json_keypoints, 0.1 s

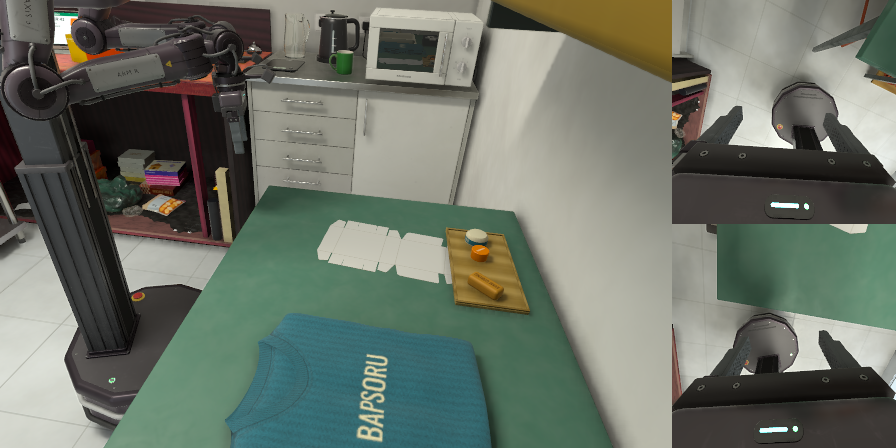R 361 -141 194, 9 -8 -99, -6 -100 8, 90. L 336 176 170, 6 2 -100, -1 -100 -2, 108. Base. Camera 398 -1103 568, 17 83 -53, 98 -18 4
{"right": {"points": [350.9, -130.5, 312.9, 364.8, -85.6, 189.5, 358.2, -195.5, 198.2]}, "left": {"points": [328.2, 174.0, 289.9, 334.8, 112.1, 169.0, 336.3, 240.0, 171.3]}, "base": [0.0, 0.0, 0.000]}

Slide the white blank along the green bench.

{"right": {"points": [349.3, -118.3, 326.3, 384.5, -103.3, 204.0, 366.5, -189.8, 221.3]}, "left": {"points": [323.5, 175.1, 292.5, 336.9, 133.4, 172.4, 339.4, 221.2, 174.4]}, "base": [0.0, -0.1, 0.000]}
